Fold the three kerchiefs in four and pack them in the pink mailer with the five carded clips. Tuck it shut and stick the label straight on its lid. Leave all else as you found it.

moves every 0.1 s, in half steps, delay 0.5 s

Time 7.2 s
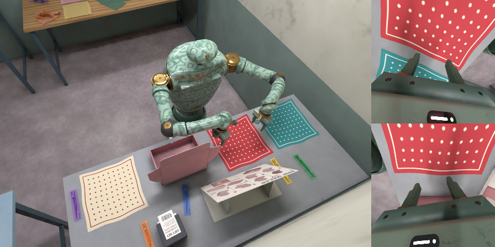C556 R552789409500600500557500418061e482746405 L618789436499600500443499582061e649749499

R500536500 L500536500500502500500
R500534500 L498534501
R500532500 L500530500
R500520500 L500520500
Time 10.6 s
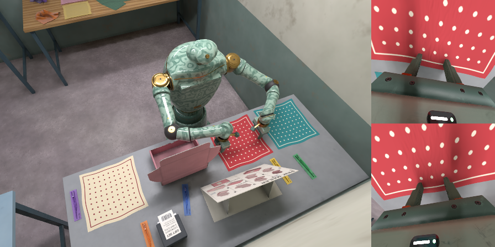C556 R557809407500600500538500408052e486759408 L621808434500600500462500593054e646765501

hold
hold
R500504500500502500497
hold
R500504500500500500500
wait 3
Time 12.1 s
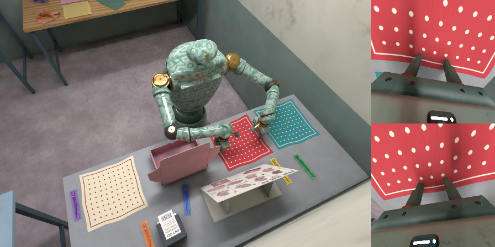C556 R557809407500600500538500408053e486759408 L621808434500600500462500593054e646765501

hold
hold
hold
hold
R500504500500500500503
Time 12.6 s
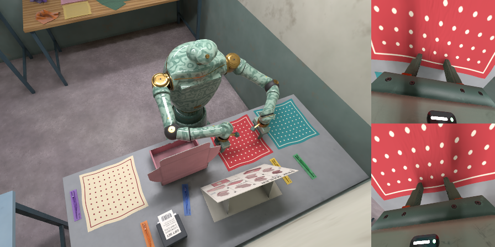C556 R557809407500600500538500408052e486759408 L621808434500600500462500593054e646765501

hold
R500504500500500500497
hold
hold
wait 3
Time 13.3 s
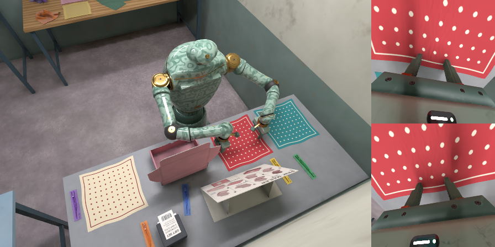C556 R557809407500600500538500407055e486759408 L621808434500600500462500593054e646765501

R500504500500500500503
hold
R500504500500500500497
hold
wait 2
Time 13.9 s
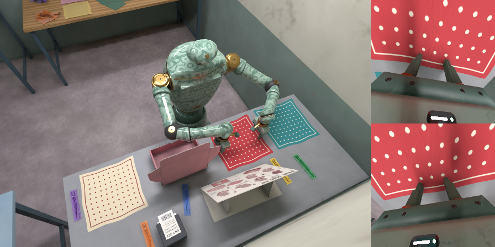C556 R557809407500600500538500407055e486759408 L621808434500600500462500593054e646765501

hold
hold
hold
R500504500500500500503
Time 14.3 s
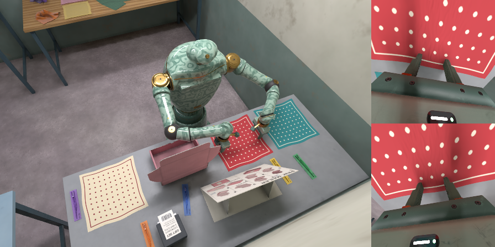C556 R557809407500600500538500407052e486759408 L621808434500600500462500593054e646765501

hold
R500504500500500500497
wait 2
R500504500500500500496 L500506500500500500494
hold
L500506500500500500497
hold
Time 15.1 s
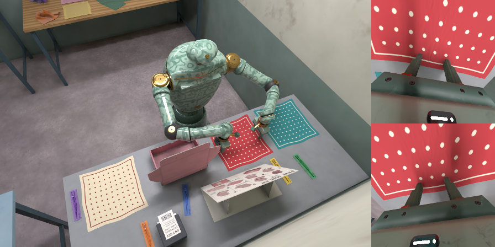C556 R557809407499600500538500407052e486759408 L621808434500600500462500593054e646765501

R500504500500500500494 L500506500501500502497
hold
L498504501500500500497
hold
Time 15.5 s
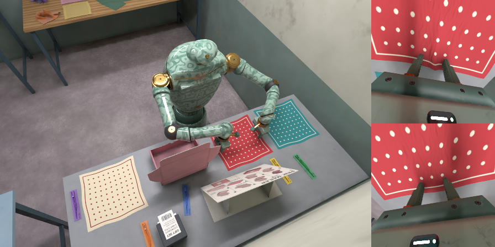C556 R556809407499600500538500407048e486759408 L621808434500600500462500593046e646765501

hold
hold
R500504500499500498494 L501504502500500500497
hold
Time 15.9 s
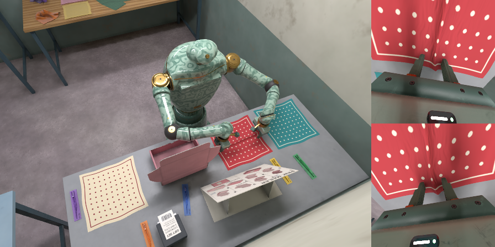C556 R557809407499600500538500407042e486759408 L621808434500600500462500593040e646765501

L500504500501500502497
hold
R499504498500500500494 L500504500500500500496
hold
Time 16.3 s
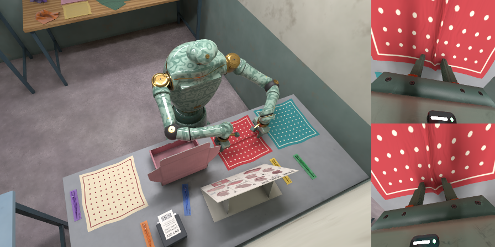C556 R557809407500600500538500407036e486759408 L621808434500600500462500593037e646765501

hold
hold
R500504500500500500494 L500504500500500500494
hold
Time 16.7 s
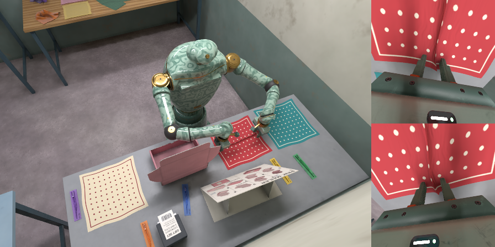C556 R557809407500600500538500407030e485759408 L621808434500600500462500593030e646765501

hold
hold
R500504500500498500494 L500504500500500500494
hold
R500504500500500500500
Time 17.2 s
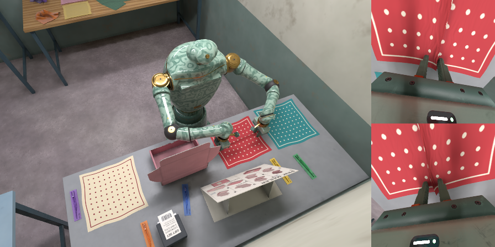C556 R556809407500600500538500407024e485759408 L621808434500600500462500593024e646765501

hold
R500504500500500500494 L500504500501500502494
hold
hold
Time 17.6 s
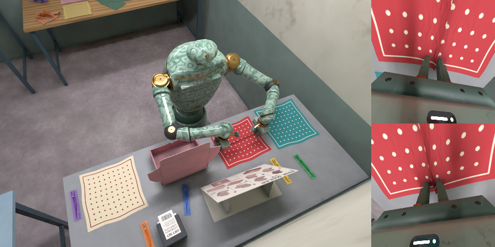C556 R556809407500600500538500408018e485759408 L621808434500600500462500592018e646765501

hold
R500504500500500500494 L501504502500500500494
R500504500500500500494 L501504502500500500494
R500504500500500500495 L500504500500500500495
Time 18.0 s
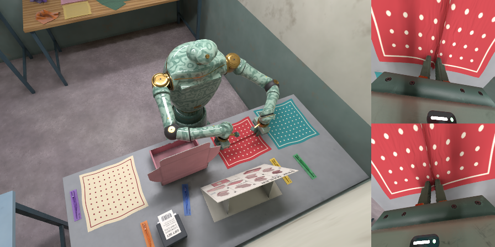C556 R556809407500600500538500408012e485759408 L621808434500600500462500592012e646765501

hold
hold
hold
hold
hold
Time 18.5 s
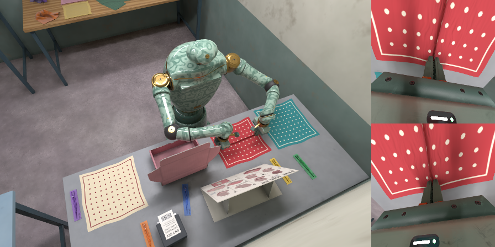C556 R557809407500600500538500408002e486759408 L621808434500600500462500592003e646765501

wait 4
R500492500 L501494502
R500482500 L501484502
R500474500 L500474500
R498470501 L498470501
R498468501 L500468500
R500466500 L500466500
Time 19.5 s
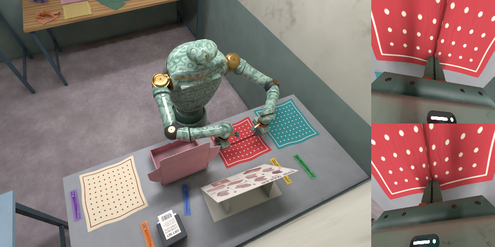C556 R557809407500600500538500408002e486759408 L621808434500600500462500592002e646765501

R500466500 L500464500
R500462500500502500500 L500462500500502500500
R498458501500504500500 L502458499500504500500
R498452501500504500500 L501452497500504500500
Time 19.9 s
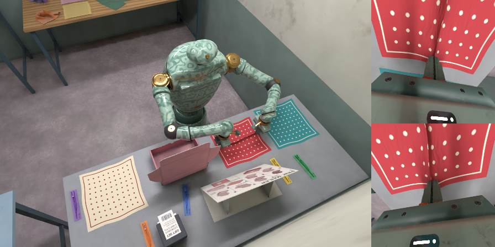C556 R557803407500600500538500408002e486756407 L621803434500600500462500592002e646762500

R498450501501504502500 L502450495502504499500
R499450503501504502500 L501450493502504499500
R497450504500504500500 L503450492500504500500
R497452504500504500500 L503452492500504500500
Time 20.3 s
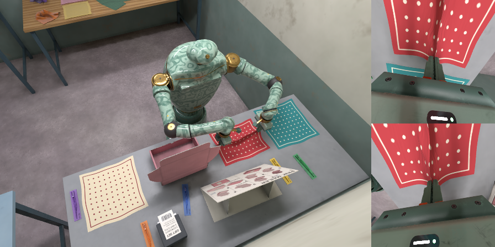C556 R557795407500600500537500407002e486751406 L621796434500600500463500593002e647757499

R497456504500504500500 L503456492500504500500
R499460503500506500500 L503460489500504500500
R497464504500510500500 L503464485500510500500
R496466505500514500500 L502466479500516500500
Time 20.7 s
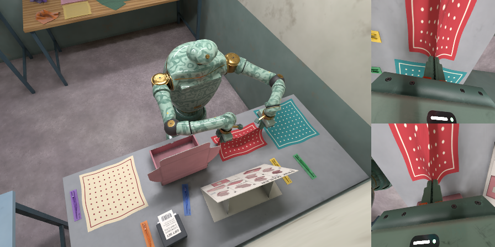C556 R556784408500600500534500406002e486742406 L622784432500600500466500594002e648748497

R492468506500518500500 L501466470500518500500
R492470506500520500500 L501468463499518498500e483468471
R491472509500520500500 L501472459499520498500e480466470
R491476509500518500500 L502476456497520499500
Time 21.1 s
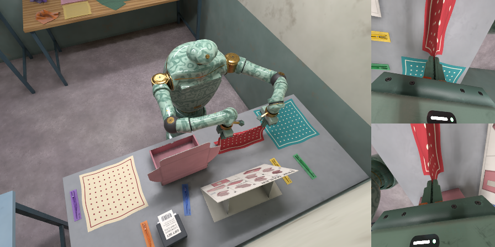C556 R556775408500600500530500405002e487736406 L623775430500600500470500595002e647743494

R492484506500518500500 L500484457498518501500
R494490505501518502500 L500490457500518500500
R492494506500518500500 L498496461500518500500
R493498508500520500500 L496498462497518499500e476492472
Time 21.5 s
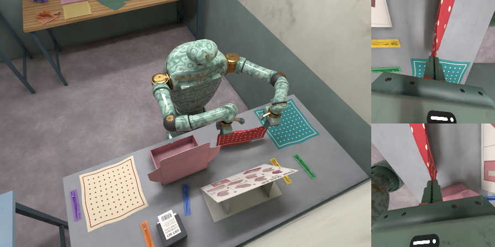C556 R555769410500600500517500401002e486733406 L623769423500600501483500599002e643736488

R494500505500520500500 L494500463497518499500
R494500505500518500500 L493498461499518498500
R494500505500518500500 L491500460500520500500
R494500505500518500500 L489500461500520500500
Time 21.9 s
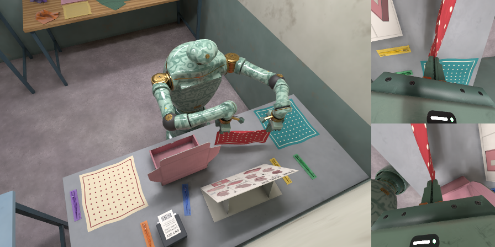C556 R553766411500600500504500400002e485732406 L623766414500600501497499600002e637735480

R497500506500518500500e497496499 L489500461497518499500
R497500506500518500500 L488498459497518499500
R494498505500520500500 L485498458497518499500
R493498504500518500500e493494499 L485498463499518498500
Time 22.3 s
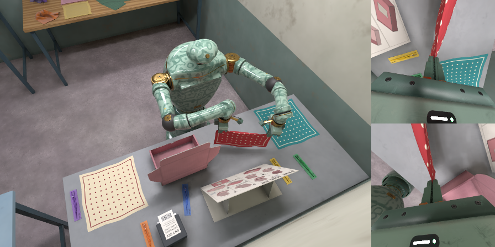C556 R552766412500600500490500401002e484733406 L621766405500600501510499599002e631734473

L491500478
R499500503500504500500
L500500500
hold
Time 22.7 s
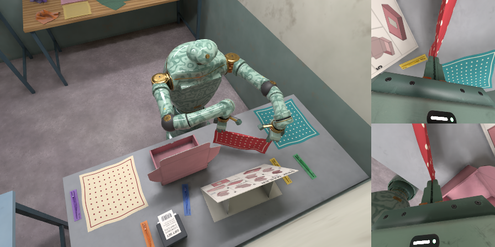C556 R551766413500600500476500403002e483733405 L619766397500600500523500597002e622734465

hold
hold
hold
hold
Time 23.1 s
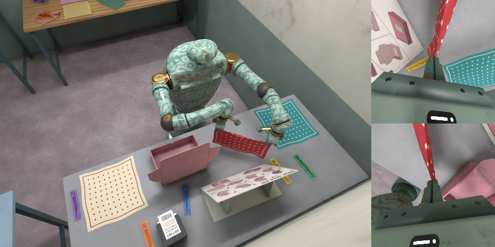C556 R551766414500600500472500404002e483732405 L618766394500600500528500596002e618734463

hold
hold
hold
hold
